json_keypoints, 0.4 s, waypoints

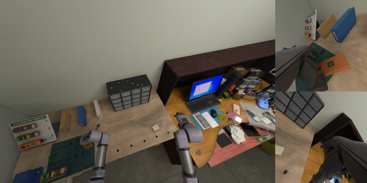R 445 -337 1108, 8 -22 -97, 100 -2 9, 96, tips 15 -12 123, 26 105 124, 5 106 125, -16 106 122, -40 102 103. L 429 366 962, 0 2 -100, -12 -99 -2, 20, tips 15 -22 109, 23 -70 110, 5 -45 63, -12 -42 56, -28 -39 51. Base. Camera 235 -7 1804, 61 -6 -79, -9 -100 0
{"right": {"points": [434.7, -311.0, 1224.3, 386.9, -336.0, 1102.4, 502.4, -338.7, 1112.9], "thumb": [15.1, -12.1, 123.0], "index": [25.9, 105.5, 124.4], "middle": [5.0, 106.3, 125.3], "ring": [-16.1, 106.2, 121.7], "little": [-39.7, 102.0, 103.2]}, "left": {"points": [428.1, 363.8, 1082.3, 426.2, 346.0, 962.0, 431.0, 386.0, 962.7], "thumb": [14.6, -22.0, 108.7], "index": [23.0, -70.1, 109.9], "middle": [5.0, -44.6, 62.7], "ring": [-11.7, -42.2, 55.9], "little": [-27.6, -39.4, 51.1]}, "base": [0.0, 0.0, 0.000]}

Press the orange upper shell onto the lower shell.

{"right": {"points": [434.5, -310.7, 1224.2, 386.9, -335.8, 1102.3, 502.4, -338.5, 1112.9], "thumb": [15.0, -12.0, 123.1], "index": [25.9, 105.4, 124.4], "ring": [-16.1, 106.2, 121.8]}, "left": {"points": [410.5, 392.4, 1111.5, 407.3, 383.8, 991.2, 418.6, 406.0, 991.9], "thumb": [17.0, -38.5, 103.1], "index": [22.0, -54.0, 102.2], "middle": [5.0, -44.7, 62.7], "ring": [-11.6, -42.2, 55.8], "little": [-27.4, -39.5, 51.0]}}
